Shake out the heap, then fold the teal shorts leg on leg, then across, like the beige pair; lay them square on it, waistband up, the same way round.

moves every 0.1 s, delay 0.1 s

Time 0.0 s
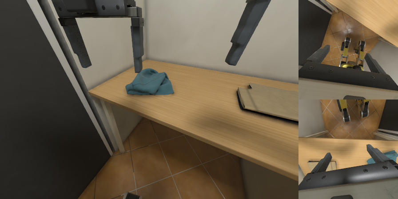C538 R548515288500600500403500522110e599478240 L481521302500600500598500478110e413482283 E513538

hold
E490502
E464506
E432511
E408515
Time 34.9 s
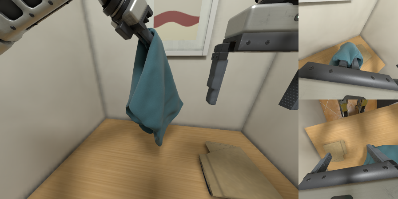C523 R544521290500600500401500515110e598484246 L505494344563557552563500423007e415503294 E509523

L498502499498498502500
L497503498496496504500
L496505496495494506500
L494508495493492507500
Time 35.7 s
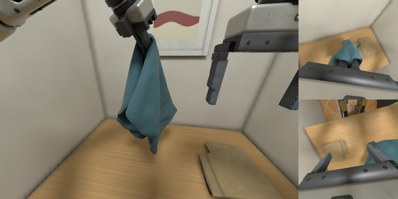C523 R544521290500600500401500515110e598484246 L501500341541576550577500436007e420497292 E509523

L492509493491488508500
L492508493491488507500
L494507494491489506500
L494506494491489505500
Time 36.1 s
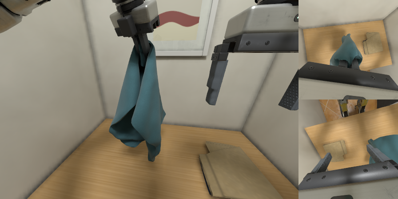C523 R544521290500600500401500515110e598484246 L498504338524587543587501451007e426492291 E509523

L495506494491489504500
L495505494491489503500
L496504494491489502500
L496504493492489501500
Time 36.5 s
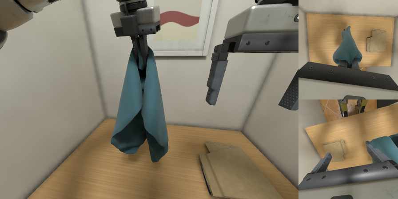C523 R544521290500600500401500515110e598484246 L496507335512593534594500466007e431490291 E509523

L496504493492489500500
L497503494492488500500
L497503494492486500500e506495496
L497503493492485499500e504493493
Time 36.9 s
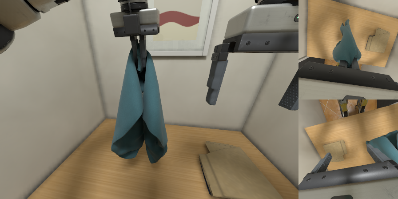C523 R544521290500600500401500515110e598484246 L495509333507597523599497484007e434490291 E509523

L497503493492485498500e502495496
L497503494492485499500e503498499
L498503494492485499500e503496497
L498502494493484499500e502495494
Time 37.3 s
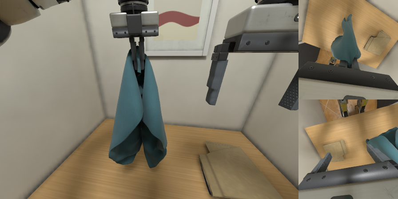C523 R544521290500600500401500515110e598484246 L493510330504599512600495507007e436488289 E509523

L498501494493484499500e502497496
L498502494493484499500e501499499
L498502495493484498500
L498501495493484498500
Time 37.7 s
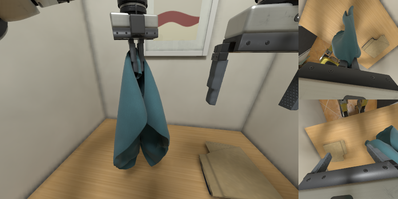C523 R544521290500600500401500515110e598484246 L492512327504600502595495532007e436487288 E509523

L499501495493485498500
L500501496493485499500
L500500497493486499500
L500500497494487498500
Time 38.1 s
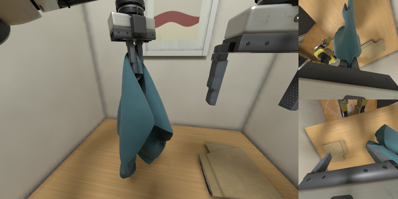C523 R544521290500600500401500515110e598484246 L492512326507600494586497551007e436487289 E509523

L500499497494487498500
L501499498494488498500
L502498499494488497500
L503496500494487496500
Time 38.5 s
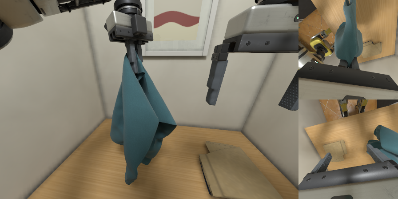C523 R544521290500600500401500515110e598484246 L492512324513598485573501569007e436488290 E509523

L504495500494486494500e496499498
L505494500495485493500
L505492500496485493500
L506491501496485492500
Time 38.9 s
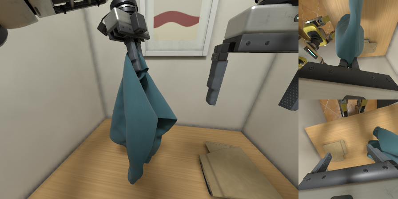C523 R544521290500600500401500515110e598484246 L494510325526595481556501583007e434488289 E509523

L507490501496485491500
L507490502496485490500
L507489502496486490500
L507489502497487489500
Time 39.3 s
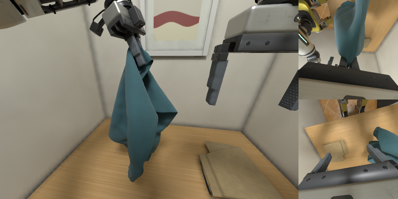C523 R544521290500600500401500515110e598484246 L497506325543589483536501593007e429489289 E509523

L508489502498488489500
L507489502497489489500
L507490502497491488500
L507491503498492487500
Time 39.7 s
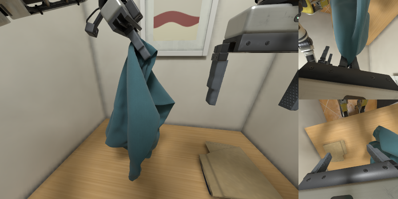C523 R544521290500600500401500515110e598484246 L500502326558581488520500598007e423490287 E509523

L507491503499492487500
L507490502499492487500
L507489502499493486500
L507489503499493486500
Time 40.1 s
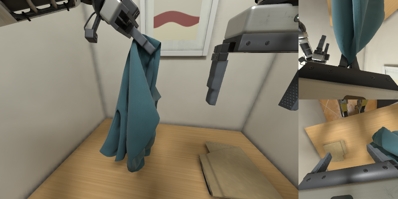C523 R544521290500600500401500515110e598484246 L504498327576565495507500600007e416493286 E509523

L507489503500492486500
L507489503500493485500
L506489503501494486500
L506491503501494487500
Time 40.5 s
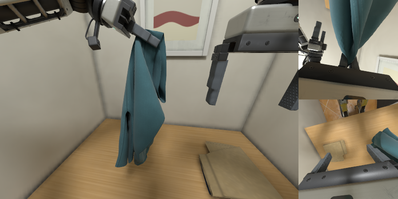C523 R544521290500600500401500515110e598484246 L507493329588547503496500600007e409497285 E509523

L505493502500495490500
L503495501500497493500
L501496500
L500499500500499499500
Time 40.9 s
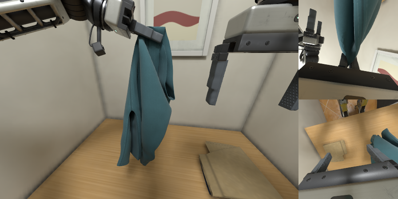C523 R544521290500600500401500515110e598484246 L509490330593534509490500599007e405500285 E509523

hold
hold
hold
hold
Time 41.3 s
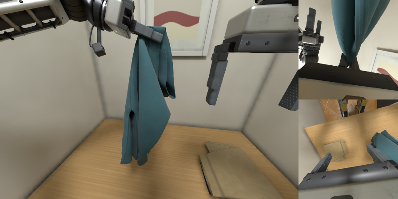C523 R544521290500600500401500515110e598484246 L509490330594534510489500599007e404500284 E509523

L500499500
hold
hold
hold
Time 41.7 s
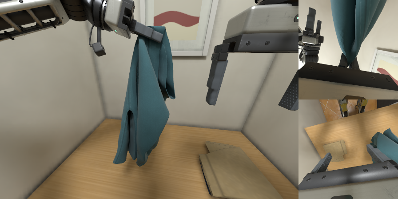C523 R544521290500600500401500515110e598484246 L509490330593534510489500599007e405500284 E509523

hold
hold
hold
hold
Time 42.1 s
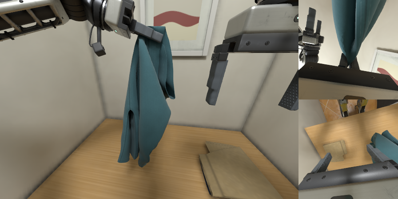C523 R544521290500600500401500515110e598484246 L509490330593534510489500599007e405500284 E509523

hold
hold
hold
hold
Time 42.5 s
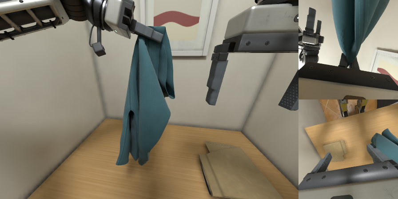C523 R544521290500600500401500515110e598484246 L509490330593534510489500599007e405500284 E509523

hold
hold
hold
hold
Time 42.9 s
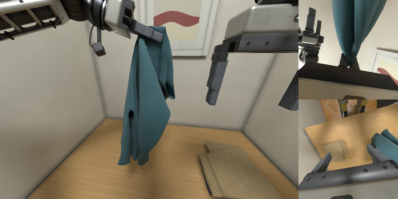C523 R544521290500600500401500515110e598484246 L509490330593534510489500599007e405500284 E509523

hold
hold
hold
hold
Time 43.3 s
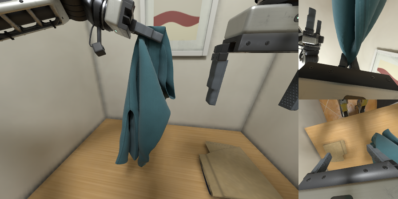C523 R544521290500600500401500515110e598484246 L509490330593534510489500599007e405500284 E509523

hold
hold
hold
hold
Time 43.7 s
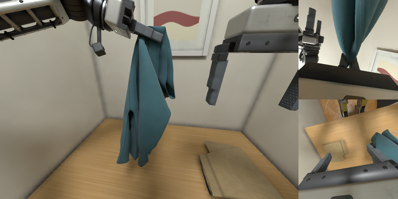C523 R544521290500600500401500515110e598484246 L509490330593534510489500599007e405500284 E509523

hold
hold
hold
hold
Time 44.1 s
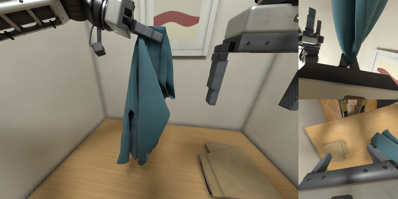C523 R544521290500600500401500515110e598484246 L509490330593534510489500599007e405500284 E509523

hold
hold
hold
hold
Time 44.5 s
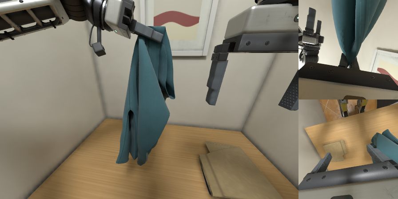C523 R544521290500600500401500515110e598484246 L509490330593534510489500599007e405500284 E509523

hold
hold
hold
hold
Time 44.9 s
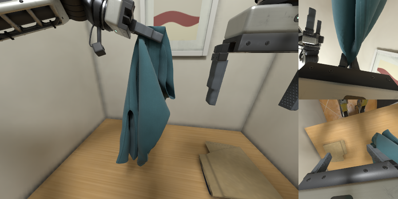C523 R544521290500600500401500515110e598484246 L509490330593534510489500599007e405500284 E509523

hold
hold
hold
hold
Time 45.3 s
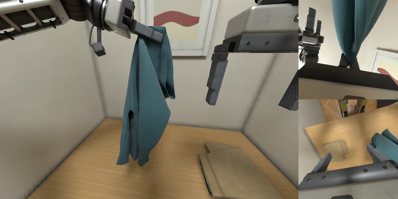C523 R544521290500600500401500515110e598484246 L509490330593534510489500599007e405500284 E509523

hold
hold
hold
hold
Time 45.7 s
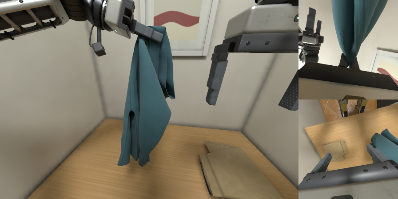C523 R544521290500600500401500515110e598484246 L509490330593534510489500599007e405500284 E509523

R502500501499503500500
R504501502498506500500
R506502504497510501500
R507503505496513502497
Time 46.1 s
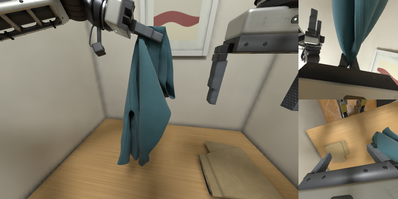C523 R545521291500600498402500521110e598484246 L509490330593534510489500599007e405500284 E509523

R508503505495515502500
R509502506494516502500
R508503507494516503500e500501501
R507503507495516503500
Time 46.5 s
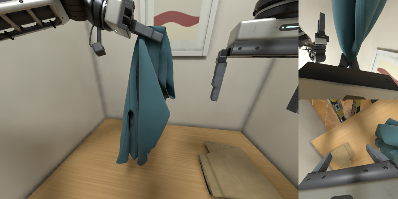C523 R549523293495599490410499543107e599486247 L509490330593534510489500599007e405500284 E509523

R507503506495515503500
R507503507495515504497
R506503508495514504500
R505503507495513504500
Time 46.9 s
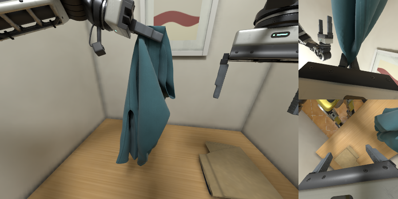C523 R552524296486598485423499563104e600487248 L509490330593534510489500599007e405500284 E509523

R504503507495513505500
R503503508495513505500
R503503508495511505500e502503502
R502503508495510506496e502503502
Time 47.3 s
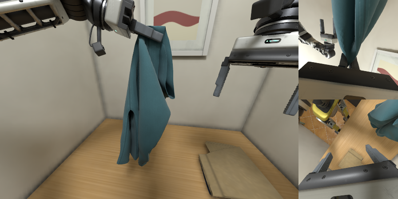C523 R553525300476595481436500577104e602489250 L509490330593534510489500599007e405500284 E509523

R501503508496510506500
R501503508496509506500
R500503509496508507500
R499503509496507507496
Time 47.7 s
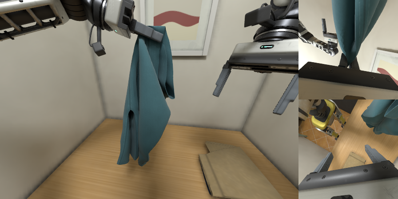C523 R554526303464591479448500586100e603491251 L509490330593534510489500599007e405500284 E509523

R499503509496507507500
R499503509496508508500
R499503509496508509500
R498503509497508510496
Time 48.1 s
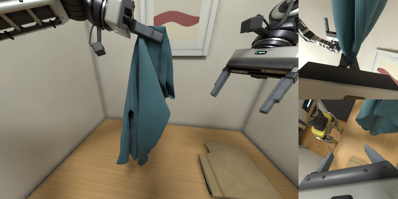C523 R553528307453586478457500590096e605494253 L509490330593534510489500599007e405500284 E509523

R497502509497508510500
R497502510497509510500
R497502510498509511500
R496503510498509512496
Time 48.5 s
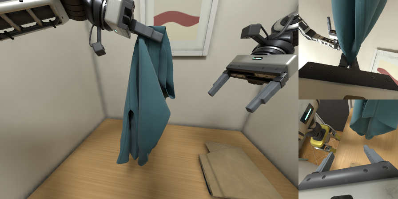C523 R552529312436575481471499596092e608499254 L509490330593534510489500599007e405500284 E509523

R496502510498509512500
R496502510498509512500
R495501511498509513500
R495501511499510514496
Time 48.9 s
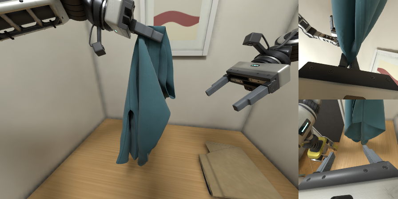C523 R550530317421561489485498599088e613504254 L509490330593534510489500599007e405500284 E509523

R495502511499510514500
R495502511499509515500
R494501512499509515500
R494501512500510515497
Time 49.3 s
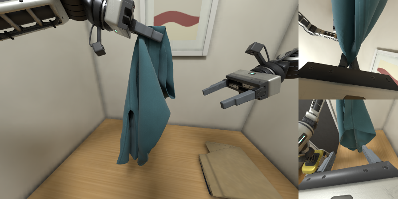C523 R548531321410545499498498600084e617511252 L509490330593534510489500599007e405500284 E509523

R494501511500509514500
R496501509500508513500e506511497
R497500508500506511500
R497500505500504508500
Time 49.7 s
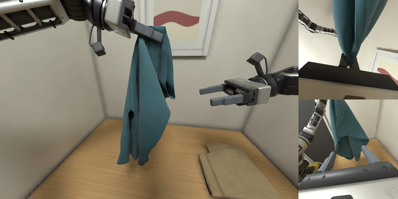C523 R546531326403523512513500599081e621518251 L509490330593534510489500599007e405500284 E509523

R498500502
hold
R500500500
hold
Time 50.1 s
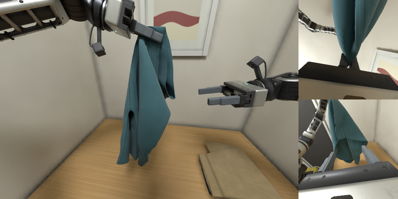C523 R545531327403518515515500599081e621520251 L509490330593534510489500599007e405500284 E509523

hold
R500500500500501500497 L500499501500498500500
R499499501501502501500 L500499502500496500500
R499498501501502501500 L499500503500494501500
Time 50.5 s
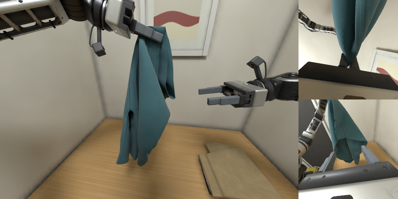C523 R545531327403518516516500599078e621520250 L509490330593534512487500599007e404500284 E509523

R499498502500502501497 L499500504500492501500
R498497502500503501500 L499500504500490501500
R498497502500504501500 L499499505500489500500
R499497502501504501500 L499499505500488500500
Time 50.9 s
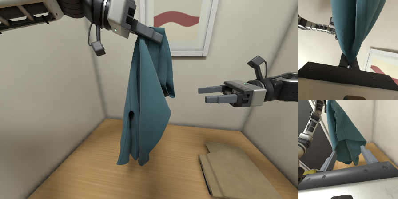C523 R544530328403516520520500598075e622520250 L509490332591535524475500597007e404497281 E509523

R499497503501504501496 L499500506500488501500
R499497502501504501500 L499500506500488501500
R499497502500503501500 L498500505499488501500
R499497502500503502500 L498500505499489501500
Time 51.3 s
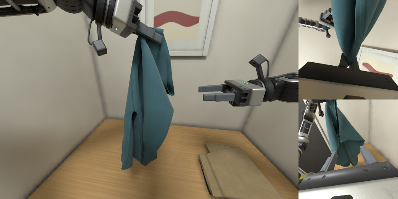C523 R544529329404514525525499597071e623520248 L508490334586535538460500592007e404492275 E509523

R498497503501504502496 L499500505500489501500e505489489
R498498503501504501500 L499500505500488501500e506490490
R499497502500504501500 L498499505500488501500e507489489
R499497502500504501500 L498499505500488501500e508488489
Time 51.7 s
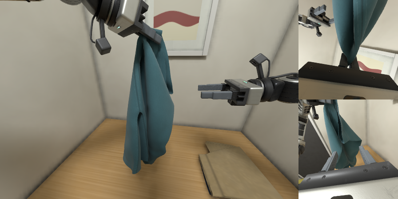C523 R543528331406512531531499595067e623521247 L508490337576536553443500582007e406486270 E509523

R499498503500503501496 L498500505500488501500e509488489
R499498503500503501500 L498500505499488500500e510489490
R499498502500504501500 L497499505499489500500e510490491
R499497502501504501500 L498499504500490501500e510490491
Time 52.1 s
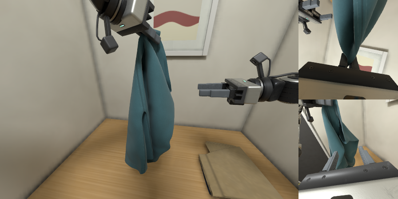C523 R542527332407510536536500593063e623521247 L507490339566537566429500571007e410481265 E509523

R499497502501503501497 L498500504500491501500e510491492
R499498501500502501500 L498500503500492500500e508494495
R499499501500501501500 L499499502500494500500
L499499500
